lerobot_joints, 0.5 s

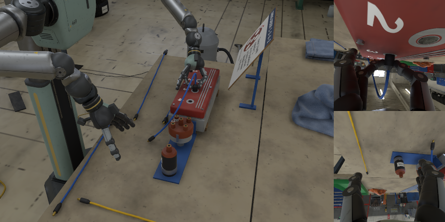R joints 66 92 -74 122 -56 -11 15, 485 -427 1002, 46 10 -88, -21 98 0, 126, tips 0 -75 145, 23 74 147, 0 74 147, -23 74 147. L joints 77 44 -102 89 -23 17 -21, 623 62 949, 23 -76 -61, 94 34 -6, 15, tips 0 17 143, 23 -79 145, 0 -16 146, -23 -77 145. Torso joints 797. Base. Camera 865 -1123 1682, -25 77 -59, 95 30 -1
{"right_j1.pos": 66.4, "right_j2.pos": 91.9, "right_j3.pos": -73.9, "right_j4.pos": 121.9, "right_j5.pos": -55.9, "right_j6.pos": -11.3, "right_j7.pos": 14.5, "right_grip.pos": 100, "right_thumb_x.pos": 0.0, "right_thumb_y.pos": -75.3, "right_thumb_z.pos": 145.1, "right_index_x.pos": 23.0, "right_index_y.pos": 73.6, "right_index_z.pos": 146.7, "right_middle_x.pos": 0.0, "right_middle_y.pos": 73.6, "right_middle_z.pos": 146.7, "right_ring_x.pos": -23.0, "right_ring_y.pos": 73.6, "right_ring_z.pos": 146.7, "left_j1.pos": 77.3, "left_j2.pos": 44.4, "left_j3.pos": -101.6, "left_j4.pos": 89.3, "left_j5.pos": -22.6, "left_j6.pos": 16.5, "left_j7.pos": -21.0, "left_grip.pos": 12, "left_thumb_x.pos": 0.0, "left_thumb_y.pos": 16.6, "left_thumb_z.pos": 143.4, "left_index_x.pos": 23.0, "left_index_y.pos": -78.5, "left_index_z.pos": 145.0, "left_middle_x.pos": 0.0, "left_middle_y.pos": -15.8, "left_middle_z.pos": 146.1, "left_ring_x.pos": -23.0, "left_ring_y.pos": -77.5, "left_ring_z.pos": 145.5, "t1.pos": 797.4, "forward.pos": 0.0, "left.pos": 0.0, "turn_left.pos": 0.0}

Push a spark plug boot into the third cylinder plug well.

{"right_j1.pos": 66.3, "right_j2.pos": 92.3, "right_j3.pos": -74.0, "right_j4.pos": 122.3, "right_j5.pos": -55.6, "right_j6.pos": -11.3, "right_j7.pos": 14.5, "right_grip.pos": 100, "right_thumb_x.pos": 0.0, "right_thumb_y.pos": -75.3, "right_thumb_z.pos": 145.1, "right_index_x.pos": 23.0, "right_index_y.pos": 76.1, "right_index_z.pos": 145.7, "right_middle_x.pos": 0.0, "right_middle_y.pos": 73.6, "right_middle_z.pos": 146.8, "right_ring_x.pos": -23.0, "right_ring_y.pos": 76.1, "right_ring_z.pos": 145.7, "left_j1.pos": 78.5, "left_j2.pos": 44.7, "left_j3.pos": -102.9, "left_j4.pos": 90.0, "left_j5.pos": -22.1, "left_j6.pos": 16.4, "left_j7.pos": -20.0, "left_grip.pos": 0, "left_thumb_x.pos": 0.0, "left_thumb_y.pos": -13.4, "left_thumb_z.pos": 126.3, "left_index_x.pos": 23.0, "left_index_y.pos": -77.2, "left_index_z.pos": 145.2, "left_middle_x.pos": 0.0, "left_middle_y.pos": 29.7, "left_middle_z.pos": 114.2, "left_ring_x.pos": -23.0, "left_ring_y.pos": -77.4, "left_ring_z.pos": 145.5, "t1.pos": 798.7, "forward.pos": 0.0, "left.pos": 0.0, "turn_left.pos": 0.0}
